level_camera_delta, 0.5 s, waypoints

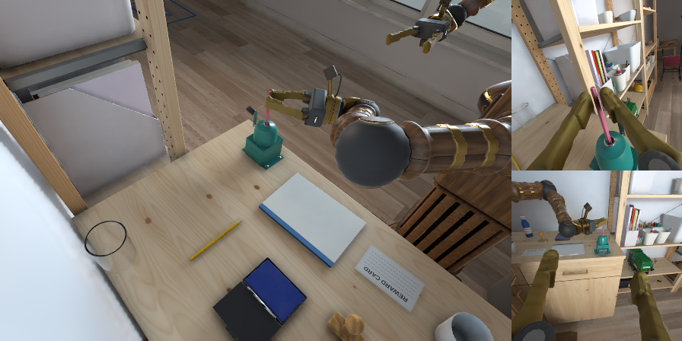R 456 367 798, -80 14 -58, -54 25 80, 100. L 69 409 556, -98 0 20, 20 0 98, 11. Camera 596, 6 77 64, 100 -8 0

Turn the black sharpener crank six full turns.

R500500500500500500500 L500500500500500500519
